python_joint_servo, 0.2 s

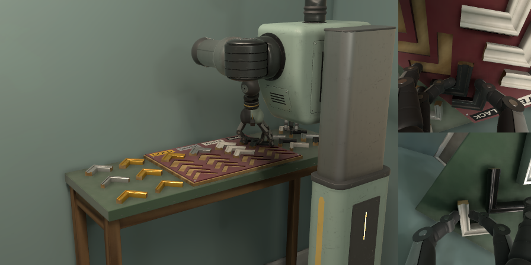R joints 89 40 -124 43 -62 28 -35, 633 -493 24, 2 8 -100, -71 70 4, 12, tips 0 -16 144, 23 98 133, 0 13 146, -23 98 133. L joints 89 -12 -108 69 -64 1 40, 514 -165 39, 9 -13 -99, 67 74 -4, 32, tips 0 26 144, 23 -78 145, 0 -24 146, -23 -78 145. Torso joints 734. Base. Camera -981 1088 636, 80 -53 -28, -56 -83 -1
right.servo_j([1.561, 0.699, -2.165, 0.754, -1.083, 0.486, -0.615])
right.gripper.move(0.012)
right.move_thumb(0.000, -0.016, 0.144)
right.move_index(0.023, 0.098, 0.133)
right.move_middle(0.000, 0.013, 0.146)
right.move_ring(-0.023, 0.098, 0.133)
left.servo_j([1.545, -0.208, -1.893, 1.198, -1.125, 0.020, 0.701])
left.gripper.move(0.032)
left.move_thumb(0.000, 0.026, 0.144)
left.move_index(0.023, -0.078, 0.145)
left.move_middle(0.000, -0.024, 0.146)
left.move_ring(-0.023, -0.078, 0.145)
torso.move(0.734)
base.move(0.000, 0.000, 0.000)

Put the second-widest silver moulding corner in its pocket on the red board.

right.servo_j([1.615, 0.734, -2.150, 0.830, -1.122, 0.453, -0.603])
right.gripper.move(0.000)
right.move_thumb(0.000, 0.003, 0.135)
right.move_index(0.023, 0.091, 0.138)
right.move_middle(0.000, -0.017, 0.130)
right.move_ring(-0.023, 0.092, 0.138)
left.servo_j([1.594, -0.125, -1.891, 1.302, -1.125, 0.034, 0.716])
left.gripper.move(0.033)
left.move_thumb(0.000, 0.026, 0.145)
left.move_index(0.023, -0.092, 0.137)
left.move_middle(0.000, -0.024, 0.147)
left.move_ring(-0.023, -0.093, 0.136)
torso.move(0.733)
